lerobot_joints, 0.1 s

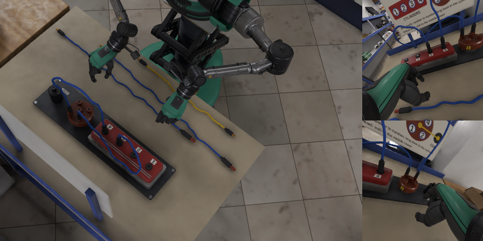R joints 139 14 -115 89 75 -72 102, 636 1 112, 22 7 -97, 91 -37 18, 19, tips 15 23 124, 15 71 125, 6 44 74, -10 40 66, -21 39 59. L joints 135 70 -111 109 77 -57 60, 600 268 93, 13 -25 -96, -98 -20 -8, 18, tips 15 -23 124, 15 -70 125, 6 -44 74, -10 -40 66, -21 -39 59. Torso joints 154. Base. Camera 1173 629 1559, -37 -18 -91, -61 78 10
{"right_j1.pos": 138.9, "right_j2.pos": 14.2, "right_j3.pos": -115.2, "right_j4.pos": 89.1, "right_j5.pos": 75.0, "right_j6.pos": -71.6, "right_j7.pos": 102.0, "right_grip.pos": 20, "right_thumb_x.pos": 14.8, "right_thumb_y.pos": 23.3, "right_thumb_z.pos": 124.4, "right_index_x.pos": 14.8, "right_index_y.pos": 70.8, "right_index_z.pos": 125.2, "right_middle_x.pos": 6.4, "right_middle_y.pos": 43.8, "right_middle_z.pos": 73.9, "right_ring_x.pos": -9.6, "right_ring_y.pos": 39.9, "right_ring_z.pos": 65.6, "right_little_x.pos": -21.5, "right_little_y.pos": 39.5, "right_little_z.pos": 59.3, "left_j1.pos": 134.8, "left_j2.pos": 70.0, "left_j3.pos": -110.7, "left_j4.pos": 108.9, "left_j5.pos": 77.1, "left_j6.pos": -57.5, "left_j7.pos": 60.3, "left_grip.pos": 19, "left_thumb_x.pos": 15.2, "left_thumb_y.pos": -23.5, "left_thumb_z.pos": 124.3, "left_index_x.pos": 14.9, "left_index_y.pos": -70.1, "left_index_z.pos": 125.2, "left_middle_x.pos": 5.8, "left_middle_y.pos": -43.6, "left_middle_z.pos": 74.0, "left_ring_x.pos": -9.8, "left_ring_y.pos": -40.2, "left_ring_z.pos": 65.7, "left_little_x.pos": -21.4, "left_little_y.pos": -39.2, "left_little_z.pos": 59.4, "t1.pos": 153.5, "forward.pos": 0.0, "left.pos": 0.0, "turn_left.pos": 0.0}

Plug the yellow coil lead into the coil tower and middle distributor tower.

{"right_j1.pos": 140.5, "right_j2.pos": 11.3, "right_j3.pos": -115.2, "right_j4.pos": 91.1, "right_j5.pos": 78.7, "right_j6.pos": -76.6, "right_j7.pos": 97.5, "right_grip.pos": 20, "right_thumb_x.pos": 14.6, "right_thumb_y.pos": 23.0, "right_thumb_z.pos": 124.4, "right_index_x.pos": 14.7, "right_index_y.pos": 70.4, "right_index_z.pos": 125.2, "right_middle_x.pos": 6.3, "right_middle_y.pos": 44.0, "right_middle_z.pos": 74.2, "right_ring_x.pos": -9.7, "right_ring_y.pos": 40.7, "right_ring_z.pos": 64.9, "right_little_x.pos": -21.2, "right_little_y.pos": 39.4, "right_little_z.pos": 58.7, "left_j1.pos": 137.9, "left_j2.pos": 74.0, "left_j3.pos": -112.5, "left_j4.pos": 112.2, "left_j5.pos": 74.3, "left_j6.pos": -63.8, "left_j7.pos": 52.7, "left_grip.pos": 19, "left_thumb_x.pos": 14.5, "left_thumb_y.pos": -23.3, "left_thumb_z.pos": 124.3, "left_index_x.pos": 14.6, "left_index_y.pos": -70.2, "left_index_z.pos": 125.1, "left_middle_x.pos": 5.7, "left_middle_y.pos": -43.6, "left_middle_z.pos": 74.1, "left_ring_x.pos": -9.9, "left_ring_y.pos": -40.4, "left_ring_z.pos": 65.3, "left_little_x.pos": -20.8, "left_little_y.pos": -38.9, "left_little_z.pos": 59.6, "t1.pos": 154.8, "forward.pos": 0.0, "left.pos": 0.0, "turn_left.pos": 0.0}
